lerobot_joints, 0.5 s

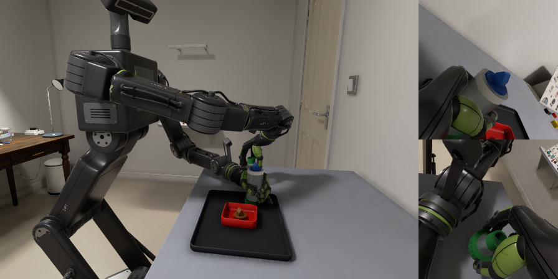R joints 73 3 -81 51 109 -83 -89, 475 56 65, -1 0 -100, -68 73 1, 48, tips 15 15 124, 24 78 125, 6 78 125, -9 40 60, -21 40 55. L joints 20 7 -49 84 16 -8 88, 490 -149 62, 10 -98 -15, -99 -10 0, 2, tips 12 -30 122, 17 -49 123, 4 -46 121, -13 -48 122, -28 -85 110. Torso joints 444. Base. Camera 435 -788 345, -13 97 -20, 99 14 0
{"right_j1.pos": 72.9, "right_j2.pos": 2.7, "right_j3.pos": -81.3, "right_j4.pos": 50.8, "right_j5.pos": 109.3, "right_j6.pos": -83.2, "right_j7.pos": -89.1, "right_grip.pos": 50, "right_thumb_x.pos": 15.0, "right_thumb_y.pos": 14.7, "right_thumb_z.pos": 124.4, "right_index_x.pos": 24.3, "right_index_y.pos": 77.7, "right_index_z.pos": 125.5, "right_middle_x.pos": 5.8, "right_middle_y.pos": 78.0, "right_middle_z.pos": 125.1, "right_ring_x.pos": -9.5, "right_ring_y.pos": 40.3, "right_ring_z.pos": 60.4, "right_little_x.pos": -21.0, "right_little_y.pos": 39.7, "right_little_z.pos": 54.5, "left_j1.pos": 19.8, "left_j2.pos": 7.3, "left_j3.pos": -49.3, "left_j4.pos": 83.7, "left_j5.pos": 16.0, "left_j6.pos": -8.3, "left_j7.pos": 88.2, "left_grip.pos": 2, "left_thumb_x.pos": 12.3, "left_thumb_y.pos": -30.3, "left_thumb_z.pos": 121.6, "left_index_x.pos": 17.5, "left_index_y.pos": -48.5, "left_index_z.pos": 123.0, "left_middle_x.pos": 4.4, "left_middle_y.pos": -46.1, "left_middle_z.pos": 121.3, "left_ring_x.pos": -12.8, "left_ring_y.pos": -48.2, "left_ring_z.pos": 122.2, "left_little_x.pos": -27.5, "left_little_y.pos": -84.7, "left_little_z.pos": 109.6, "t1.pos": 444.1, "forward.pos": 0.0, "left.pos": 0.0, "turn_left.pos": 0.0}

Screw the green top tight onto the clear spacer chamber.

{"right_j1.pos": 82.4, "right_j2.pos": 10.8, "right_j3.pos": -76.6, "right_j4.pos": 60.5, "right_j5.pos": 115.0, "right_j6.pos": -94.7, "right_j7.pos": -85.4, "right_grip.pos": 35, "right_thumb_x.pos": 17.7, "right_thumb_y.pos": 49.9, "right_thumb_z.pos": 115.2, "right_index_x.pos": 22.1, "right_index_y.pos": 59.5, "right_index_z.pos": 122.1, "right_middle_x.pos": 5.7, "right_middle_y.pos": 60.6, "right_middle_z.pos": 120.1, "right_ring_x.pos": -10.4, "right_ring_y.pos": 42.0, "right_ring_z.pos": 55.9, "right_little_x.pos": -21.3, "right_little_y.pos": 41.5, "right_little_z.pos": 50.7, "left_j1.pos": 19.8, "left_j2.pos": 7.3, "left_j3.pos": -49.3, "left_j4.pos": 83.5, "left_j5.pos": 16.1, "left_j6.pos": -8.3, "left_j7.pos": 88.2, "left_grip.pos": 0, "left_thumb_x.pos": 12.4, "left_thumb_y.pos": -39.4, "left_thumb_z.pos": 120.0, "left_index_x.pos": 20.0, "left_index_y.pos": -35.8, "left_index_z.pos": 117.7, "left_middle_x.pos": 4.4, "left_middle_y.pos": -46.5, "left_middle_z.pos": 121.4, "left_ring_x.pos": -12.7, "left_ring_y.pos": -48.1, "left_ring_z.pos": 122.2, "left_little_x.pos": -27.5, "left_little_y.pos": -85.2, "left_little_z.pos": 109.5, "t1.pos": 443.8, "forward.pos": -0.1, "left.pos": -0.1, "turn_left.pos": 0.0}
